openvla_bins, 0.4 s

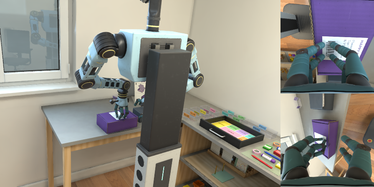R 1 106 1543, -47 44 76, 35 89 -30, 69, tips 19 -43 131, 19 42 131, -19 42 131, -19 -42 131. L -128 148 1611, -10 94 34, -58 -33 74, 11, tips 19 14 131, 19 -13 131, -19 -14 131, -19 14 131. Base. Camera 1542, 9 -94 -32

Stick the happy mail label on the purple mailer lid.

128 129 127 128 128 128 159 128 128 128 128 128 128 128 128 128 128 128 128 128 128 128 128 128 128 25 128 128 128 128 128 128 128 128 128 128 128 129 128 128 128
